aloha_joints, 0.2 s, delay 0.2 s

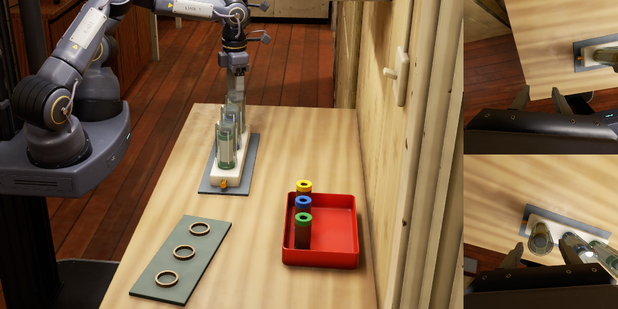R joints -67 71 -61 65 40 79 172, 478 128 170, 0 0 -100, 41 -91 0, 72. L joints 4 18 -9 90 -18 68 -22, 456 352 213, 0 0 -100, -26 -96 0, 46. Torso joints 482. Base. Camera 700 -1549 839, -12 88 -46, 99 13 -1
[0.065, 0.320, -0.164, 1.572, -0.314, 1.190, -0.380, 0.42, -1.175, 1.246, -1.064, 1.132, 0.692, 1.372, 3.010, 0.66, 0.482, 0.000, 0.000, 0.000]

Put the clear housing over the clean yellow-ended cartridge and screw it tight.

[0.065, 0.319, -0.164, 1.571, -0.314, 1.191, -0.380, 0.42, -1.229, 1.162, -1.063, 1.199, 0.636, 1.389, 2.864, 0.82, 0.482, 0.000, 0.000, 0.000]
